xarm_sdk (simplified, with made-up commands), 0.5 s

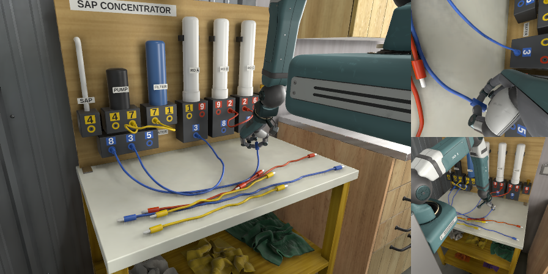R 559 -149 61, 11 -58 -81, 80 54 -28, 1, tips 18 35 106, 19 58 108, 7 45 62. Camera -136 478 404, 82 -48 -32, -51 -86 1
arm.set_servo_cartesian([558.6, -149.3, 60.7, -160.8, 31.4, 134.2])
arm.set_gripper_position(12)
arm.move_thumb(18.0, 35.1, 106.5)
arm.move_index(19.4, 58.0, 108.4)
arm.move_middle(6.8, 45.1, 62.2)

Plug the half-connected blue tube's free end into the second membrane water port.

arm.set_servo_cartesian([548.7, -167.4, 33.5, -173.0, 27.3, 111.0])
arm.set_gripper_position(2)
arm.move_thumb(18.5, 43.0, 102.7)
arm.move_index(20.4, 49.7, 103.7)
arm.move_middle(6.8, 45.1, 62.1)
